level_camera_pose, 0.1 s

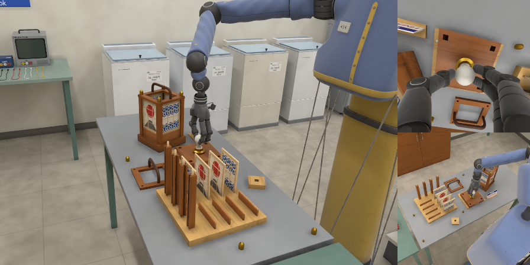R 29 706 1468, 1 100 0, 53 -1 -85, 35, tips 0 -29 176, 15 28 178, -15 30 178. Base. Camera 1620, 2 42 91, 100 -4 0
R507677617501600500553499415035t500500500i500500500m500500500 B500500500

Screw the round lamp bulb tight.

R507676617500600499513499401021t500513495i500489497m500489497
